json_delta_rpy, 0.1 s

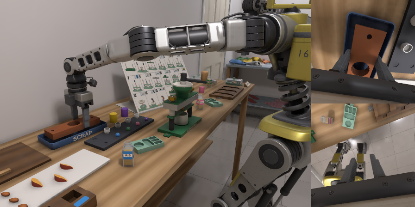R 282 -145 1091, 0 0 -100, 24 -97 0, 34. L 451 599 862, -1 0 -100, -97 -25 1, 58. Base. Camera -354 849 1193, 76 -57 -31, -59 -80 0

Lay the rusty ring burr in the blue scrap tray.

{"left": {"position": {"x": -0.1, "y": -0.1, "z": -6.4}, "grip": 0.43}}
